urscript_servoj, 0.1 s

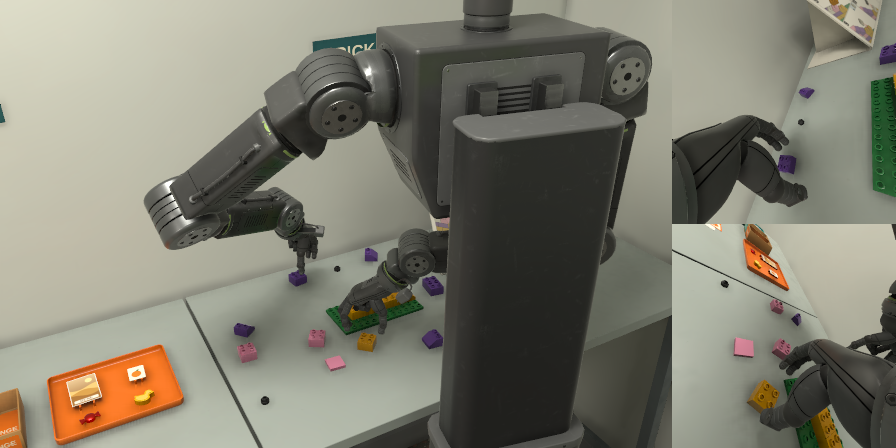R joints 4 10 -72 96 -2 -51 15, 233 128 49, 0 0 -100, 50 87 0, 54, tips 13 6 104, 19 72 106, 5 72 105, -9 34 55, -18 33 50. L joints 22 52 -60 101 29 -36 28, 442 199 92, 0 -1 -100, -87 49 0, 54, tips 12 -6 105, 20 -72 106, 5 -73 105, -8 -34 56, -18 -33 50. Torso joints 913. Base. Camera -761 405 817, 86 -20 -46, -24 -97 -3
servoj([0.0667, 0.1811, -1.2554, 1.6769, -0.0428, -0.8904, 0.2651]) # right
rq_move(84) # right
set_thumb([0.013, 0.006, 0.104]) # right
set_index([0.019, 0.072, 0.106]) # right
set_middle([0.005, 0.072, 0.105]) # right
set_ring([-0.009, 0.034, 0.055]) # right
set_little([-0.018, 0.033, 0.050]) # right
servoj([0.3800, 0.9073, -1.0535, 1.7713, 0.5062, -0.6288, 0.4920]) # left
rq_move(83) # left
set_thumb([0.012, -0.006, 0.105]) # left
set_index([0.020, -0.072, 0.106]) # left
set_middle([0.005, -0.073, 0.105]) # left
set_ring([-0.008, -0.034, 0.056]) # left
set_little([-0.018, -0.033, 0.050]) # left
set_torso([0.913])
set_base([0.000, 0.000, 0.0000])

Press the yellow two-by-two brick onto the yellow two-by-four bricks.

servoj([0.0661, 0.1804, -1.2557, 1.6747, -0.0438, -0.8889, 0.2655]) # right
rq_move(83) # right
set_index([0.019, 0.073, 0.106]) # right
set_middle([0.005, 0.073, 0.105]) # right
set_index([0.020, -0.073, 0.106]) # left
set_middle([0.006, -0.073, 0.105]) # left
set_base([0.000, 0.000, 0.0002])
